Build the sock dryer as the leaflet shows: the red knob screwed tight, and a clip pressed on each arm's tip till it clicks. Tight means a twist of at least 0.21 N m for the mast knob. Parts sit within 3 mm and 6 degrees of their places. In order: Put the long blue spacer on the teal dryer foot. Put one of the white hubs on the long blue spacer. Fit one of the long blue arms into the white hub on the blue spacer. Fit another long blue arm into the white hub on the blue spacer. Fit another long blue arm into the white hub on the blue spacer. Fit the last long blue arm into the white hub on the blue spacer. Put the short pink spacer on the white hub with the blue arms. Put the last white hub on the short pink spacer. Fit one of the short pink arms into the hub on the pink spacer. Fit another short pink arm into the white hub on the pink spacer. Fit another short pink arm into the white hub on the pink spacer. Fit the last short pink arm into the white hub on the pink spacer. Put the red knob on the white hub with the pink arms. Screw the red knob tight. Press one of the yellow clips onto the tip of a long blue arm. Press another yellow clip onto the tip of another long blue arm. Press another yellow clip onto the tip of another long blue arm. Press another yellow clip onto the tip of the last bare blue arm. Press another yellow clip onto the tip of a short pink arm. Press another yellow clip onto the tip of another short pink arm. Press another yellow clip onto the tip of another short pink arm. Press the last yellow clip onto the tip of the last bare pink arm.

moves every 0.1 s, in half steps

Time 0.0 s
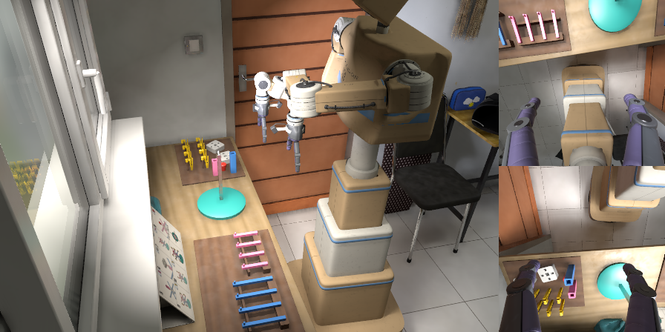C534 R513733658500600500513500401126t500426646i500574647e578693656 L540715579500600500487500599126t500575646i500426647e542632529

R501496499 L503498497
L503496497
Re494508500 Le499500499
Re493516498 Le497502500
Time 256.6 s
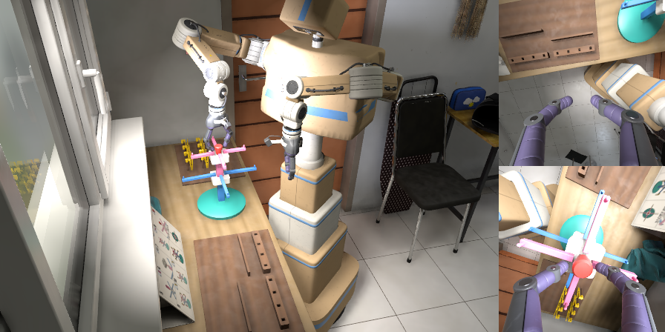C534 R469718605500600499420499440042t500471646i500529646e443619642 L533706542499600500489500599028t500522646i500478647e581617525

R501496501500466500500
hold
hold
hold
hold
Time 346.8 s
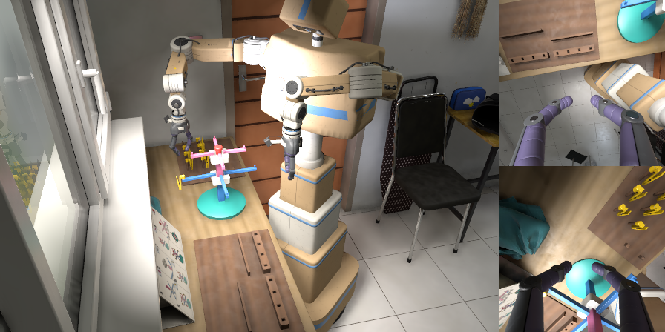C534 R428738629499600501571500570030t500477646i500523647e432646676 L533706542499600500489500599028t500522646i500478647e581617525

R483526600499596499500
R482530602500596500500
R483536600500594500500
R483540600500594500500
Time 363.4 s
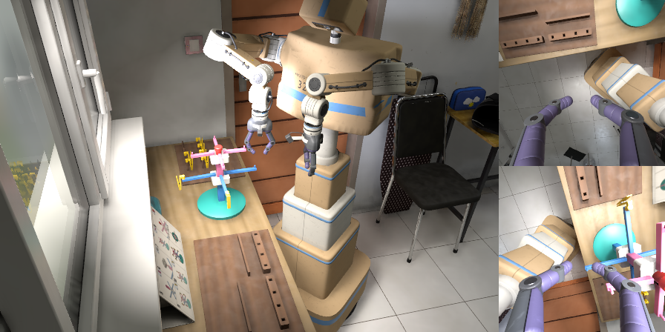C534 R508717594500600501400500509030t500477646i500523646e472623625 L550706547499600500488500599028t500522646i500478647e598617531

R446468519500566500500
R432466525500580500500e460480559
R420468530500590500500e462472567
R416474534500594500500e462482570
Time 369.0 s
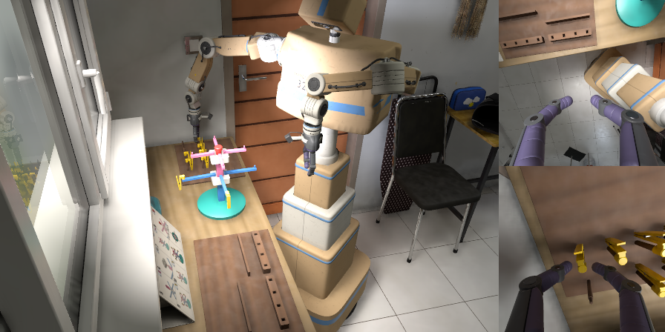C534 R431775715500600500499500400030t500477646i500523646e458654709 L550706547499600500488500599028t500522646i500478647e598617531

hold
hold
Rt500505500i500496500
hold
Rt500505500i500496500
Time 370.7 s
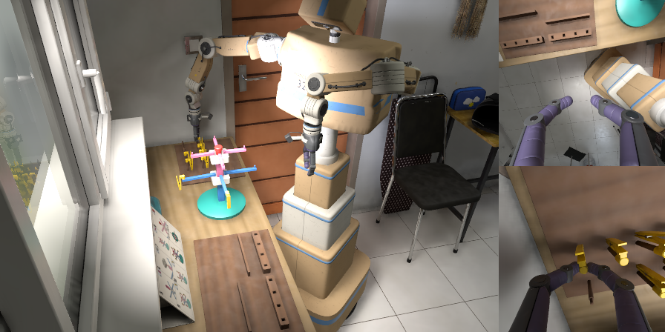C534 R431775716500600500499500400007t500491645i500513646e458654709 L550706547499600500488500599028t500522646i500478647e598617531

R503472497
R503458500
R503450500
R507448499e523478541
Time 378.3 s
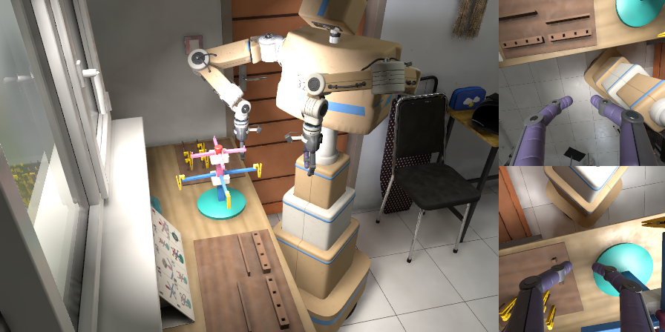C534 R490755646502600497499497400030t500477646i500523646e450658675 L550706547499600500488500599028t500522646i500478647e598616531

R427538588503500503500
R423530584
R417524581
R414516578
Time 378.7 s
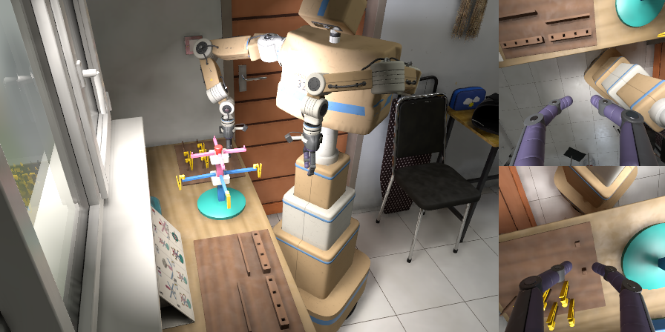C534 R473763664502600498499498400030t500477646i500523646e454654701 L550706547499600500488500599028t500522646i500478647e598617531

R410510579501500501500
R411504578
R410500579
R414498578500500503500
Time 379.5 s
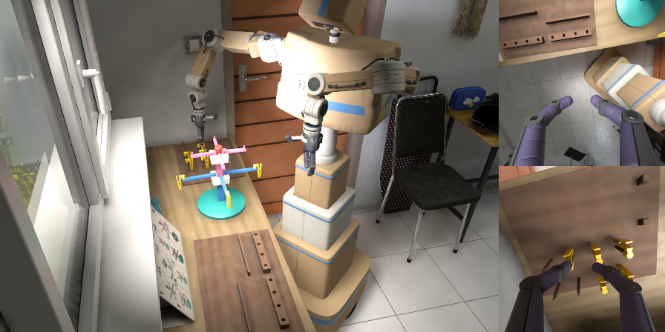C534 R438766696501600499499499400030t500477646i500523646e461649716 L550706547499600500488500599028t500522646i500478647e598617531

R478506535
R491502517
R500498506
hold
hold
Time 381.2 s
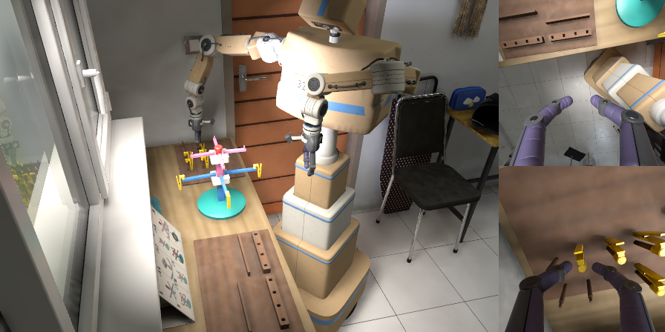C534 R435775700500600500499500400030t500477646i500523646e458654710 L550706547499600500488500599028t500522646i500478647e598617531

hold
R503496500
hold
Rt500505500i500496501
hold
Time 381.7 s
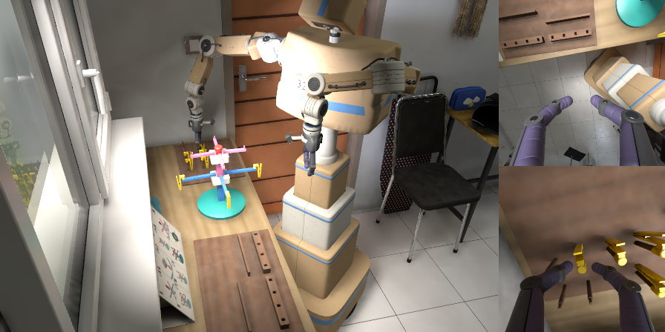C534 R435775700500600500499500400026t500479646i500522647e458654710 L550706547499600500488500599028t500522646i500478647e598617531

Rt500505500i500496500
Rt500505500i500494500
Rt500505500i500494500
Rt500505500i500495500
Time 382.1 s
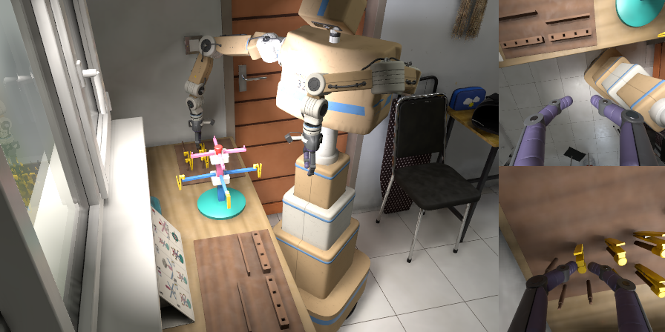C534 R435775700500600500499500400014t500486646i500516647e458654710 L550706547499600500488500599028t500522646i500478647e598617531

Rt500505500i500494500
Rt500501500i500494500
Rt500506497i500491496
Rt500519490i500474485
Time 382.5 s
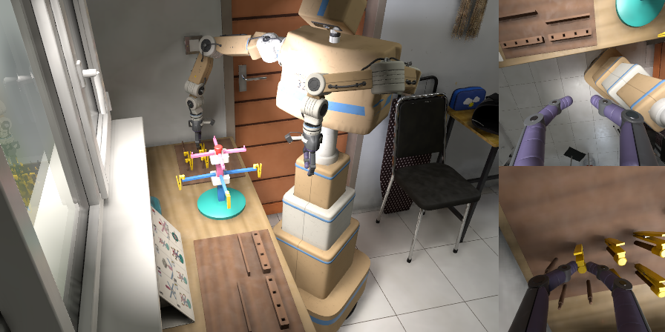C534 R435775700500600500499500400009t500487646i500513647e458654710 L550706547499600500488500599028t500522646i500478647e598617531

R501494501t500530482i500461473
R501482501t500532480i500457469
R503468500
R504456499
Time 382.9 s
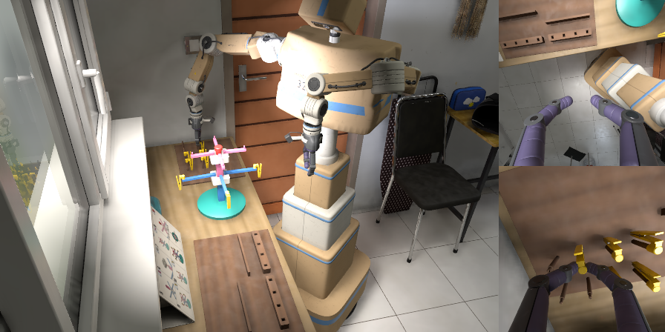C534 R435771700500600500499500400007t500489645i500512646e459652712 L550706547499600500488500599028t500522646i500478647e598617531

R503450500
R501448499
R500448492500496500500
R498446466500482500500
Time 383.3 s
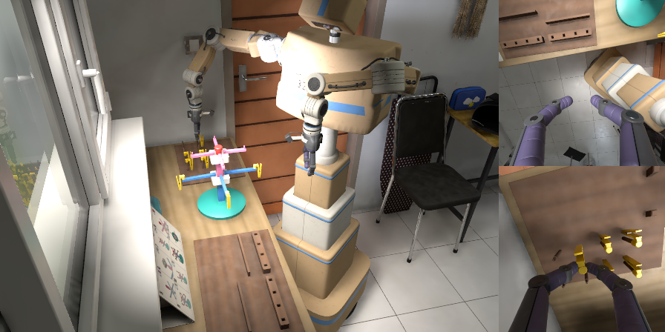C534 R435761699499600500501500400007t500489645i500512646e463647718 L550706547499600500488500599028t500522646i500478647e598617531

R497448439501464499500
R500448414501442499500
R507452401500428497500
R520452394500416497500
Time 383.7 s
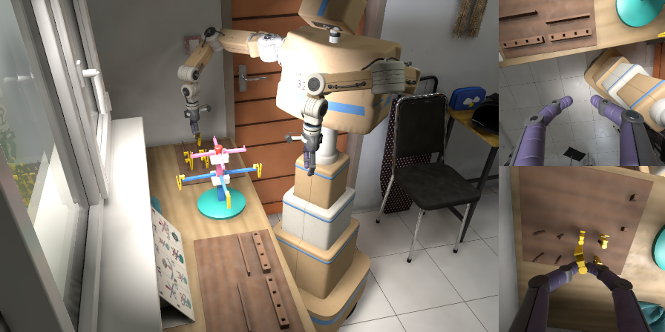C534 R434751681500600500544500410006t500489645i500512646e461647716 L550706547499600500488500599028t500522646i500478647e598617531

R532456401500412497500
R545460409501410499500
R556464412503410497500
R562470409503416497500
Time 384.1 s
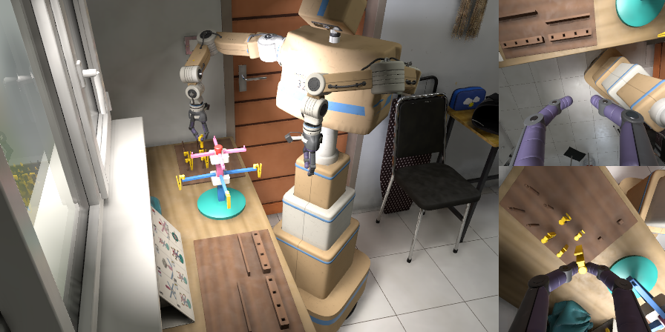C534 R444743661501600502589500455006t500489645i500512646e456648707 L550706547499600500488500599028t500522646i500478647e598617531

R562478406501422496500e469508419
R552486410500438497500e473504418
R541490419501452499500e477504413
R526494441501470499500
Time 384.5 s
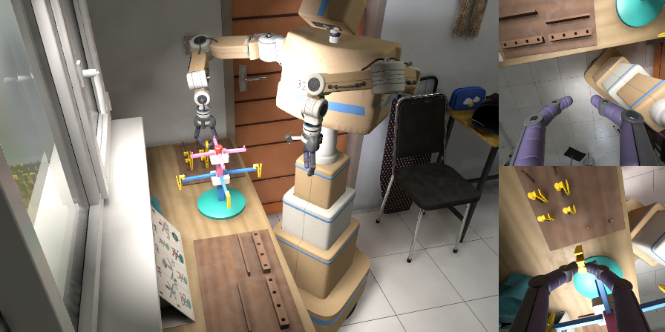C534 R453741643501600503600499495006t500489645i500512646e450649691 L550706547499600500488500599028t500522646i500478647e598616531

R517496461499482499500
R509498480
R504498493500498500500
hold
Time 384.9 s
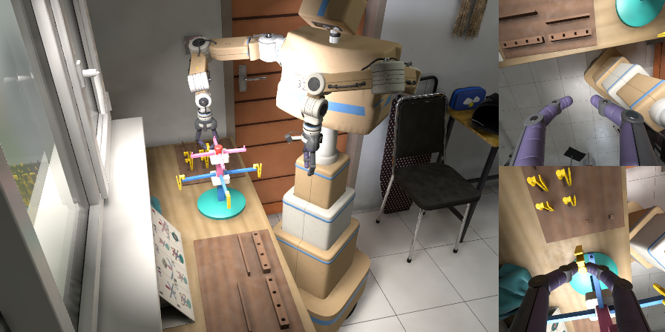C534 R454741640502600503600498500006t500489645i500512646e449650685 L550706548499600500488500599028t500522646i500478647e598616531

hold
hold
hold
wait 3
R504496501
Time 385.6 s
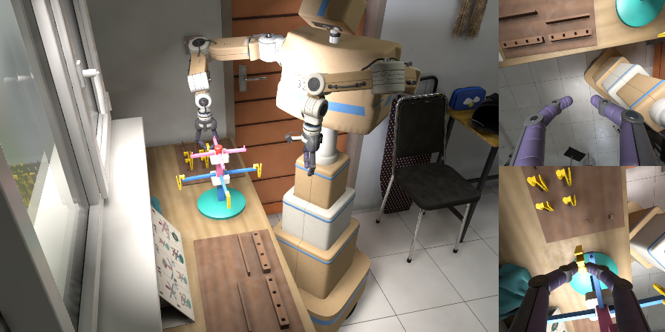C534 R454741639502600503600498500006t500489645i500512646e449650685 L550706547499600500488500599028t500522646i500478647e598616531

R506498503
R510500504500502500500
R513500504
R513500504499502499500
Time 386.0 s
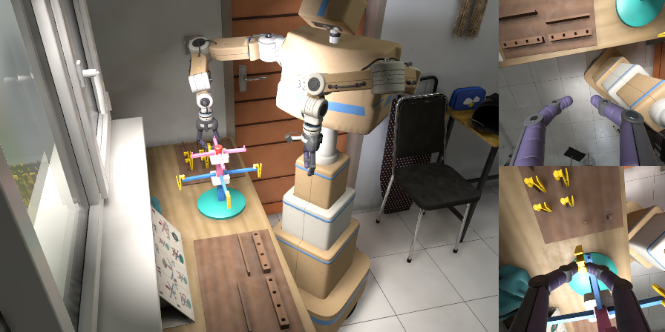C534 R455742640502600503600498499006t500489645i500512646e449650686 L550706547499600500488500599028t500522646i500478647e598616531

R513500504
R514500506497502500500
R514500506
R511502506500502500500
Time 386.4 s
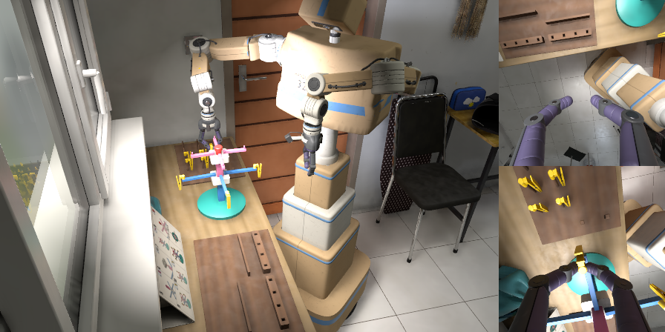C534 R457742641502600502600498498006t500489645i500512646e450650687 L550706547499600500488500599028t500522646i500478647e598616531

R510504504
R508504503
R507506502
R504508501
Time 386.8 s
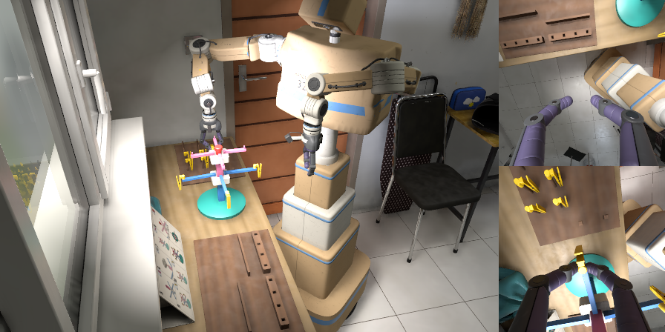C534 R458744641503600502600497498006t500489645i500512646e450651687 L550706547499600500488500599028t500522646i500478647e598616531

R501508501
R503506500
R503506500
R503508500
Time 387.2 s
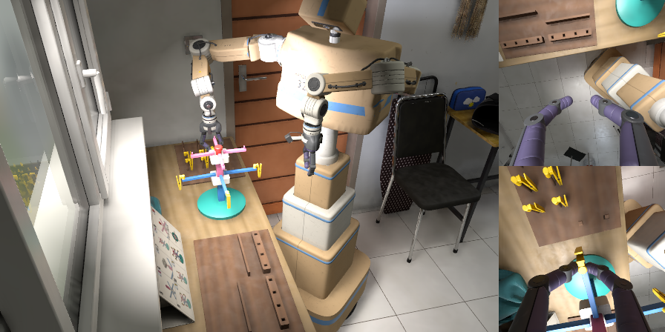C534 R458746641503600502600497498006t500489645i500512646e450652687 L550706547499600500488500599028t500522646i500478647e598616531

R503508500
R504508501
R503508503
R501508501
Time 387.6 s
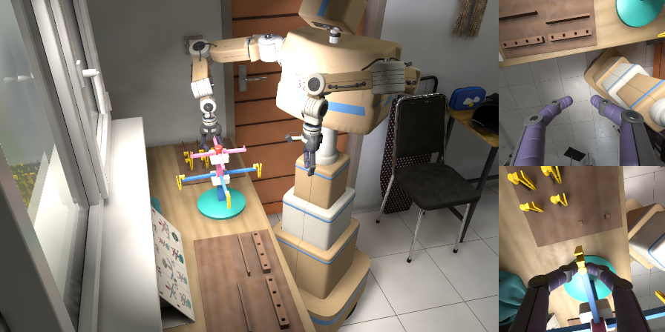C534 R458749641503600502600497498006t500489645i500512646e450653686 L550706547499600500488500599028t500522646i500478647e598616531

R503496500
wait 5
Rt500529483i500459471
R503496503t500515493i500478489
Rt500499500i500500501
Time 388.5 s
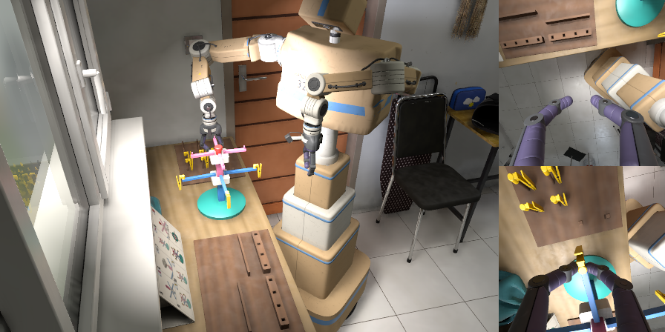C534 R458748641503600502600497498008t500489645i500513646e450653686 L550706547499600500488500599028t500522646i500478647e598616531

Rt500498500i500502500
R503494503t500496500i500503500
Rt500491500i500508499
R503492500t500490500i500509499
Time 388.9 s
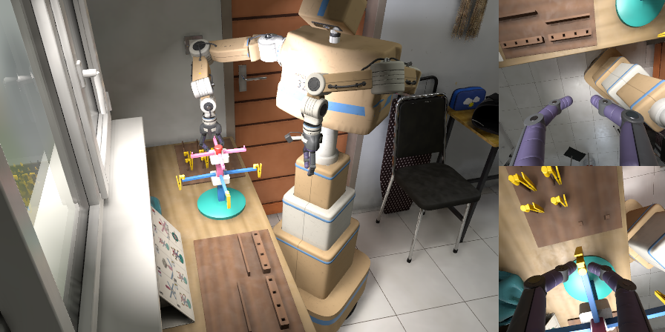C534 R458748642503600502600497498021t500481645i500518646e450653687 L550706547499600500488500599028t500522646i500478647e598616531

R503482497i500507500
R501466499500502500500i500503501
R497452508500506500500t500499501
R493446521500514500500
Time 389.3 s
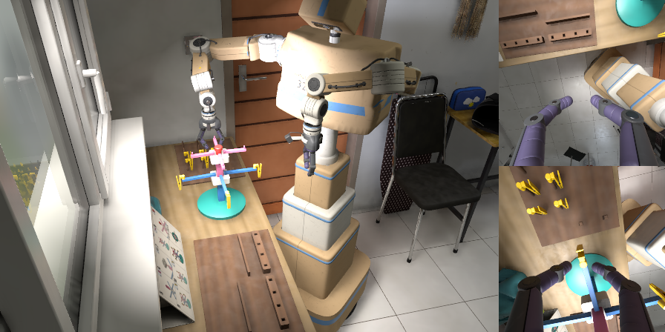C534 R458741643503600501600497495031t500476646i500523647e450651689 L550706547499600500488500599028t500522646i500478647e598617531

R481462549499532501500
R469488577499548501500
R463520591500554500500
R465542590501556501500
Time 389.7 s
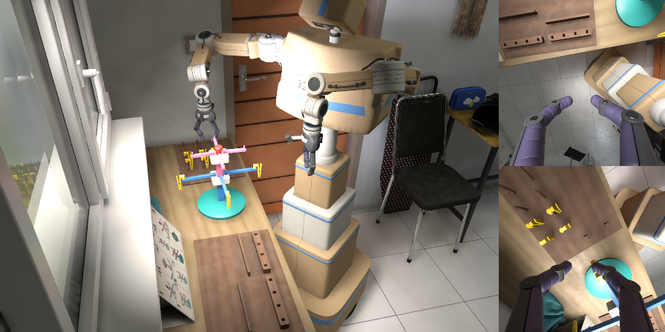C534 R451741658503600500593498462031t500476646i500523647e454648704 L550706548499600500488500599028t500522646i500478647e598616531

R466558586500554503500
R468564584500554503500
R468568579500552503500
R468570576500552503500
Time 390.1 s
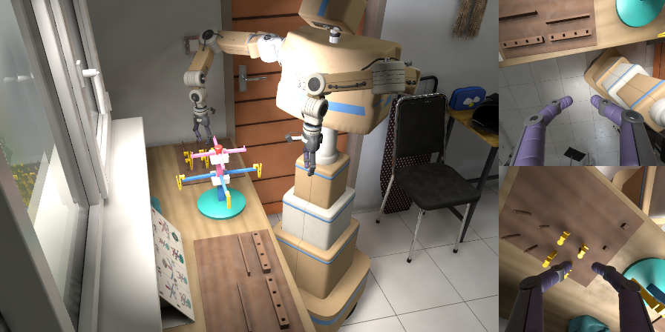C534 R444755675502600500571499430031t500476646i500523647e459648712 L550706547499600500488500599028t500522646i500478647e598617531

R472560563500546503500
R478550552500538503500
R485536537500528503500
R491522525500518503500
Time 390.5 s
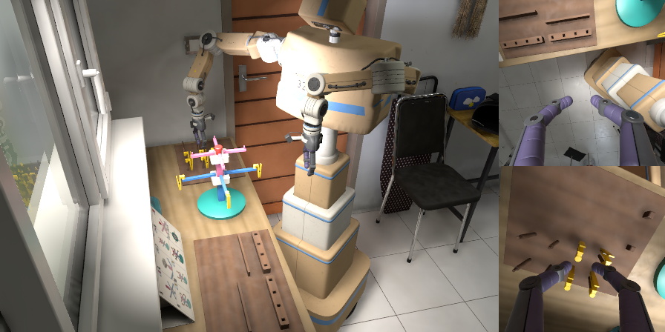C534 R439766685501600500551499414031t500476646i500523647e459651712 L550706547499600500488500599028t500522646i500478647e598617531

R497510514500510503500
hold
hold
hold
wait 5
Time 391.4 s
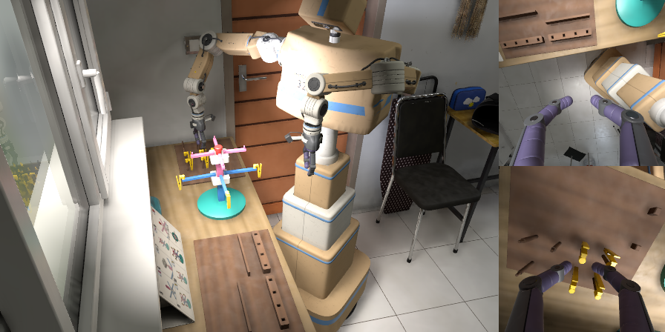C534 R439767686500600500549500413031t500476646i500523647e459651712 L550706547499600500488500599028t500522646i500478647e598617531

R501506499
R501516499500498500500
R501526499
R501530499500498500500
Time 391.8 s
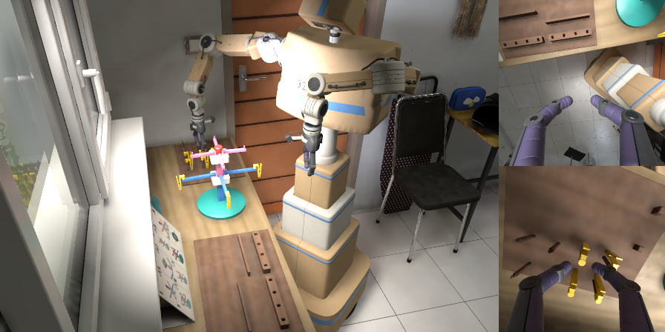C534 R438770686500600500550500413031t500476646i500523647e458653710 L550706547499600500488500599028t500522646i500478647e598617531

R503528500
R503520500
hold
R503500500
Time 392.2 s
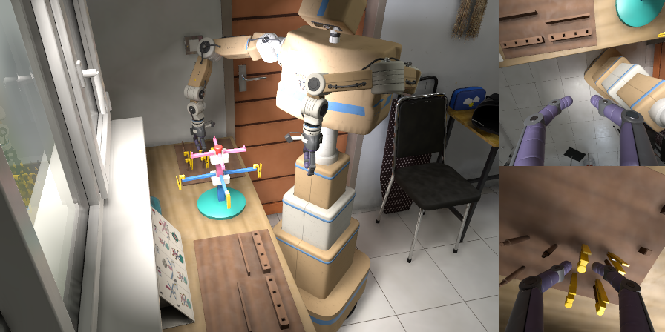C534 R438775686500600500550500413031t500476646i500523647e457656707 L550706547499600500488500599028t500522646i500478647e598617531

hold
hold
Rt500506500i500494500
hold
Rt500506500i500494500
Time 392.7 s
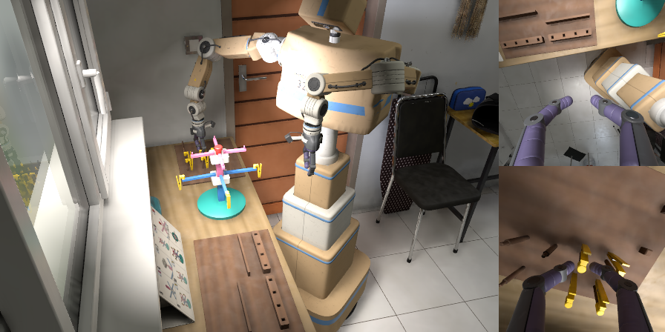C534 R438775686500600500550500413021t500481646i500518647e457656707 L550706547499600500488500599028t500522646i500478647e598617531

Rt500506500i500494500
Rt500506500i500494500
Rt500506500i500494500
Rt500501500i500494500
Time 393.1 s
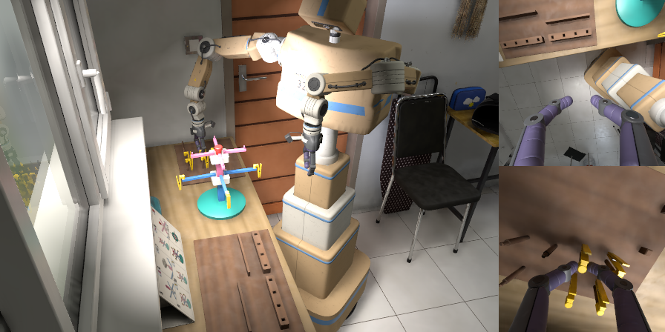C534 R438775686500600500550500413011t500487647i500514648e457656707 L550706547499600500488500599028t500522646i500478647e598617531

Rt500507496i500489495
Rt500520490i500472484
Rt500531481i500459470
Rt500533480i500457468
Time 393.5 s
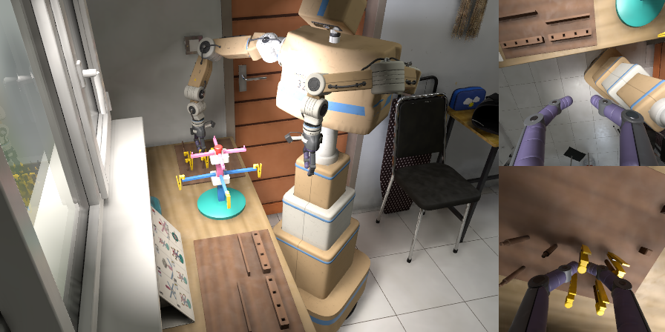C534 R438775686500600500550500413007t500488646i500511646e457656707 L550706547499600500488500599028t500522646i500478647e598617531

hold
R503494500
R503480500
R503464500
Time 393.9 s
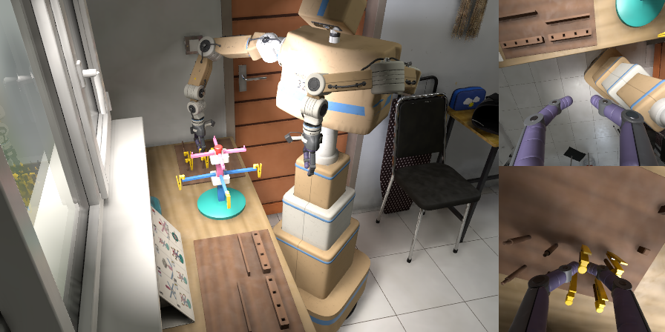C534 R439773686500600500550500413006t500489645i500511646e457655708 L550706547499600500488500599028t500522646i500478647e598617531

R503452500
R503446500
R503442497500494500500
R503442492500482500500
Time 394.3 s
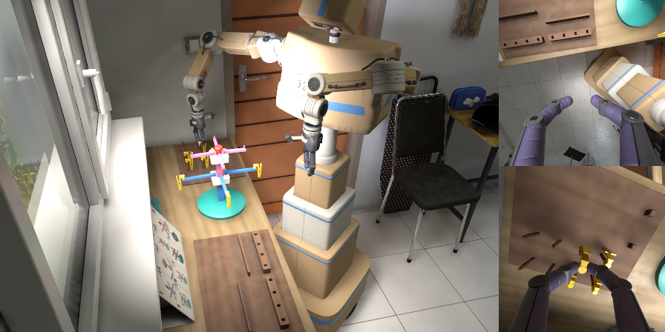C534 R439762685500600500553500415006t500489645i500511646e459650713 L550706547499600500488500599028t500522646i500478647e598617531

R503440472500458500500
R505436453501434499500
R506436438501416499500
R505438428500406497500
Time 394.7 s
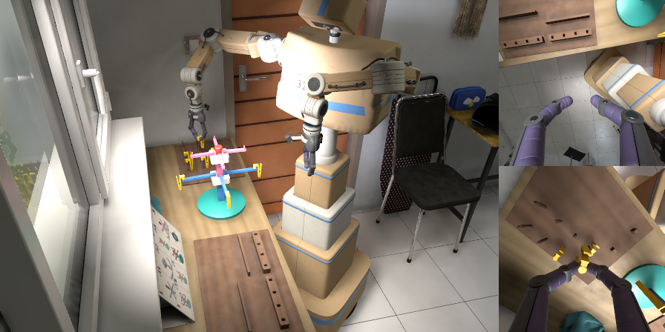C534 R439750675500600500587500450006t500489645i500511646e460647714 L550706547499600500488500599028t500522646i500478647e598617531

R507444424500404497500
R507446421501404499500e471502447
R507448418501404499500e470498440
R507450415501404499500e468498427
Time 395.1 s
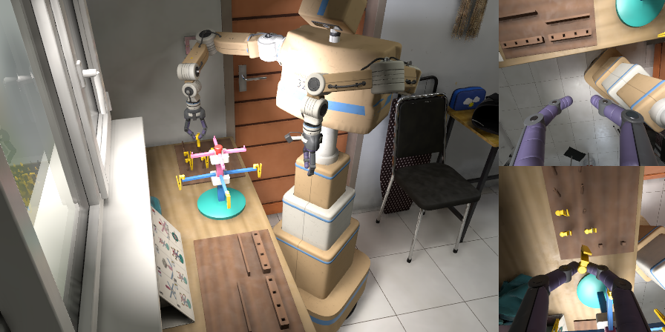C534 R439739658501600500598499517006t500489645i500511646e455647705 L550706547499600500488500599028t500522646i500478647e598616531

R508452414503406500500e471498422
R510452407501404499500e473482415
R510456407501406499500e479464406
R508454403500402500500e484448398 Le496502501
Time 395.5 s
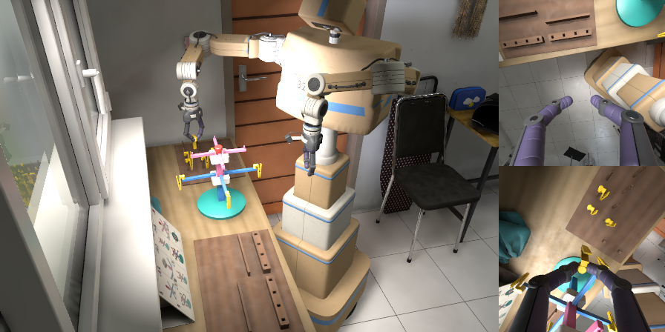C534 R440730639501600502565498576006t500489645i500511646e450644689 L550706547499600500488500599028t500522646i500478647e598617531

R511454400500404500500e493438395
R508456400501404501500e503444391
R507456401501404501500e511456394
R508456403500406500500
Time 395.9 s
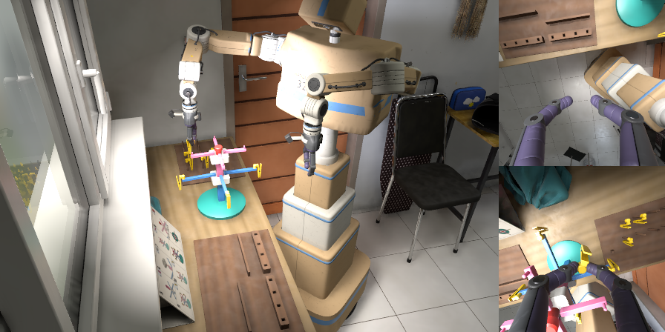C534 R441721618499600503501497600006t500489645i500511646e449632667 L550706547499600500488500599028t500522646i500478647e598617531

R510458412500414500500
R508464422499426501500
R506474446499444501500
R505480465499462501500
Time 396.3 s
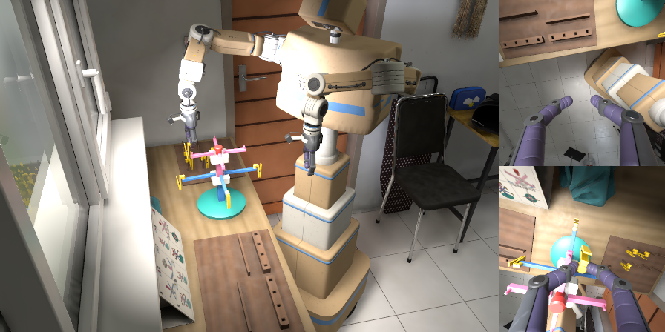C534 R442715604497600502454497589006t500489645i500511646e453627653 L550706547499600500488500599028t500522646i500478647e598616531

R504488485500482500500
R504494496
hold
R503498500499500501500
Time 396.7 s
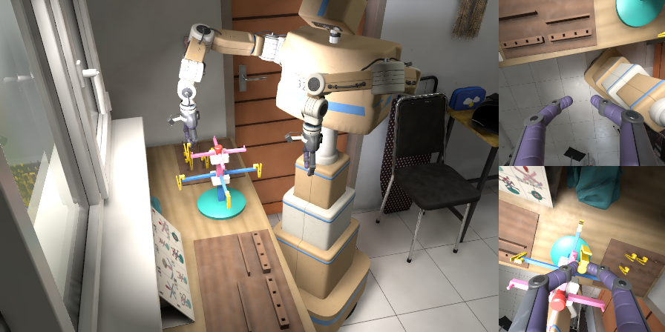C534 R442715602497600502450497587006t500489645i500511646e454626651 L550706547499600500488500599028t500522646i500478647e598616531

hold
R503496503
hold
hold
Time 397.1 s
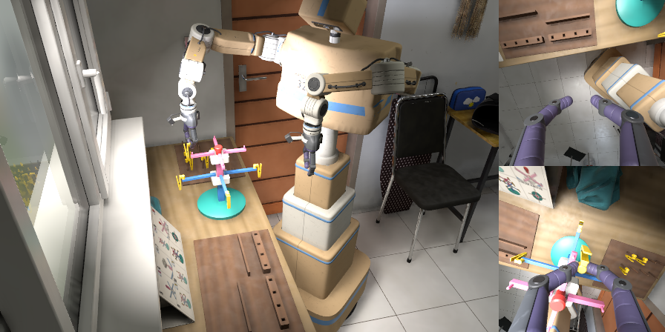C534 R442715602497600501450497587006t500489645i500511646e454626651 L550706547499600500488500599028t500522646i500478647e598616531

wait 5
R506498497
R506502494
R506502492
R506502492499498501500
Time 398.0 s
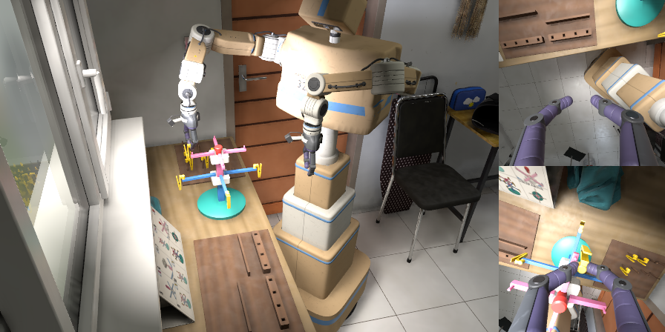C534 R442715601497600502450497587006t500489645i500511646e454627650 L550706547499600500488500599028t500522646i500478647e598617531

R507502493
R507502493
R507502493499500501500
R506504494
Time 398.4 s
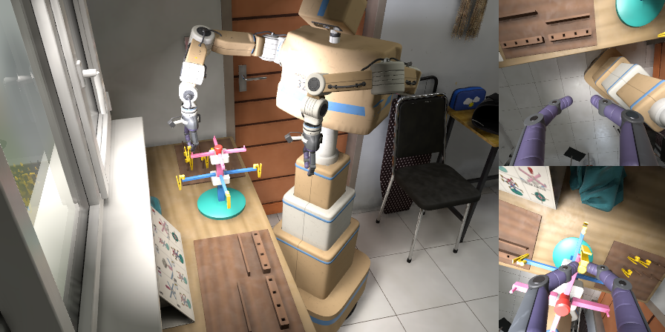C534 R443716599496600501449498586006t500489645i500511646e455627649 L550706547499600500488500599028t500522646i500478647e598616531

R504506496
R504506499
R504506499
R504508501
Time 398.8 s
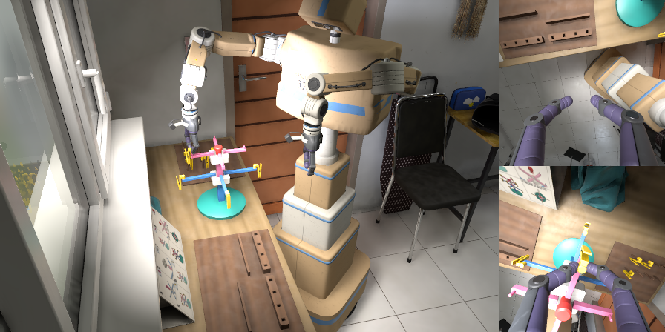C534 R443718599496600500449498586006t500489645i500511646e455629648 L550706547499600500488500599028t500522646i500478647e598616531

R504508501
R503508503
R503506503
R503506503
